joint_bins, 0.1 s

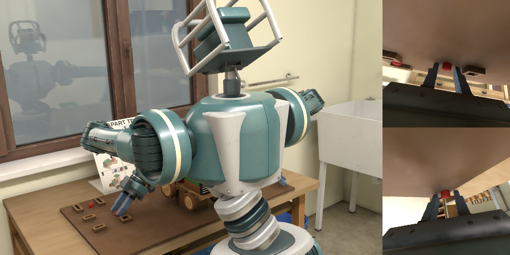R joints 89 69 -127 106 75 -99 -3, 266 -476 29, -50 -50 -71, 71 -71 0, 34. L joints 86 6 -122 76 80 -100 -16, 462 159 29, 0 71 -71, -100 0 -1, 34. Torso joints 356. Base. Camera -709 647 640, 79 -56 -25, -58 -81 -4

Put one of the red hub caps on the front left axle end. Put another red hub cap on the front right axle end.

128 128 128 128 128 128 128 0 128 128 128 128 128 128 128 0 128 128 128 128
